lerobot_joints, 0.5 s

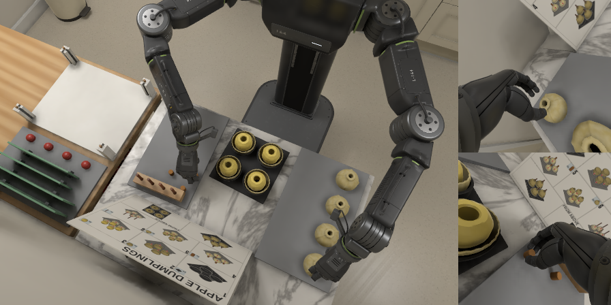R joints 90 38 -109 88 64 -42 45, 618 -138 33, 0 0 -100, 94 35 0, 11, tips 12 27 105, 20 51 105, 6 51 106, -8 34 55, -18 33 49. L joints 81 37 -80 48 89 -52 -12, 711 306 85, 0 0 -100, -94 34 0, 33, tips 12 -16 105, 20 -62 105, 5 -62 105, -8 -34 56, -18 -33 51. Torso joints 652. Base. Camera 839 145 1017, -31 -20 -93, -44 90 -5
{"right_j1.pos": 90.2, "right_j2.pos": 37.9, "right_j3.pos": -108.5, "right_j4.pos": 88.2, "right_j5.pos": 63.9, "right_j6.pos": -41.6, "right_j7.pos": 45.2, "right_grip.pos": 14, "right_thumb_x.pos": 12.3, "right_thumb_y.pos": 27.0, "right_thumb_z.pos": 104.9, "right_index_x.pos": 20.4, "right_index_y.pos": 50.6, "right_index_z.pos": 105.3, "right_middle_x.pos": 5.5, "right_middle_y.pos": 51.0, "right_middle_z.pos": 105.8, "right_ring_x.pos": -8.2, "right_ring_y.pos": 34.1, "right_ring_z.pos": 55.4, "right_little_x.pos": -18.3, "right_little_y.pos": 33.0, "right_little_z.pos": 49.5, "left_j1.pos": 80.7, "left_j2.pos": 37.1, "left_j3.pos": -79.5, "left_j4.pos": 47.7, "left_j5.pos": 88.6, "left_j6.pos": -52.2, "left_j7.pos": -12.3, "left_grip.pos": 41, "left_thumb_x.pos": 12.5, "left_thumb_y.pos": -16.2, "left_thumb_z.pos": 104.7, "left_index_x.pos": 19.8, "left_index_y.pos": -62.2, "left_index_z.pos": 105.0, "left_middle_x.pos": 5.0, "left_middle_y.pos": -62.0, "left_middle_z.pos": 105.1, "left_ring_x.pos": -8.2, "left_ring_y.pos": -34.3, "left_ring_z.pos": 55.6, "left_little_x.pos": -18.0, "left_little_y.pos": -32.7, "left_little_z.pos": 50.6, "t1.pos": 652.3, "forward.pos": 0.0, "left.pos": 0.0, "turn_left.pos": 0.0}

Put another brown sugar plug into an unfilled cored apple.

{"right_j1.pos": 91.5, "right_j2.pos": 38.5, "right_j3.pos": -108.0, "right_j4.pos": 89.2, "right_j5.pos": 65.2, "right_j6.pos": -42.9, "right_j7.pos": 44.5, "right_grip.pos": 0, "right_thumb_x.pos": 13.5, "right_thumb_y.pos": 35.8, "right_thumb_z.pos": 102.5, "right_index_x.pos": 19.4, "right_index_y.pos": 47.2, "right_index_z.pos": 103.6, "right_middle_x.pos": 5.0, "right_middle_y.pos": 46.9, "right_middle_z.pos": 103.4, "right_ring_x.pos": -8.2, "right_ring_y.pos": 34.2, "right_ring_z.pos": 52.4, "right_little_x.pos": -17.3, "right_little_y.pos": 33.0, "right_little_z.pos": 47.5, "left_j1.pos": 80.7, "left_j2.pos": 37.2, "left_j3.pos": -79.5, "left_j4.pos": 47.8, "left_j5.pos": 88.5, "left_j6.pos": -52.2, "left_j7.pos": -12.2, "left_grip.pos": 41, "left_thumb_x.pos": 12.4, "left_thumb_y.pos": -16.5, "left_thumb_z.pos": 104.2, "left_index_x.pos": 20.1, "left_index_y.pos": -62.0, "left_index_z.pos": 104.9, "left_middle_x.pos": 5.5, "left_middle_y.pos": -62.0, "left_middle_z.pos": 105.3, "left_ring_x.pos": -8.2, "left_ring_y.pos": -34.1, "left_ring_z.pos": 55.1, "left_little_x.pos": -18.1, "left_little_y.pos": -32.7, "left_little_z.pos": 50.6, "t1.pos": 652.3, "forward.pos": 0.0, "left.pos": -0.1, "turn_left.pos": 0.0}
